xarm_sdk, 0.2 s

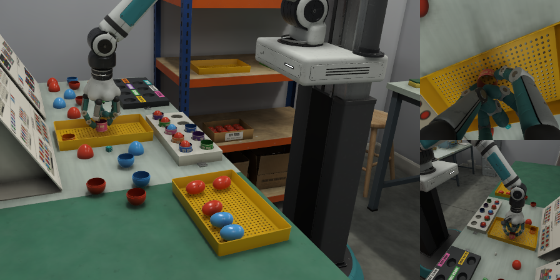R 687 -44 33, 3 -11 -99, -30 95 -12, 20, tips 0 29 98, 23 -7 148, 5 -12 114, -6 -11 115, -23 -7 148. Camera 815 1249 527, -32 -86 -39, -94 33 5
arm.set_servo_cartesian([687.2, -43.9, 33.1, -173.4, -0.4, -162.4])
arm.set_gripper_position(108)
arm.move_thumb(0.0, 29.0, 98.0)
arm.move_index(23.1, -6.6, 148.1)
arm.move_middle(5.3, -11.8, 114.4)
arm.move_ring(-5.8, -10.8, 115.4)
arm.move_little(-23.3, -6.8, 147.9)

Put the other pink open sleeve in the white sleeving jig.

arm.set_servo_cartesian([686.2, -43.2, 60.1, -173.4, -0.4, -162.9])
arm.set_gripper_position(120)
arm.move_thumb(0.0, 28.0, 100.2)
arm.move_index(8.4, -5.0, 141.4)
arm.move_middle(-7.7, -12.9, 101.6)
arm.move_ring(7.5, -13.1, 103.0)
arm.move_little(-8.6, -5.0, 141.2)
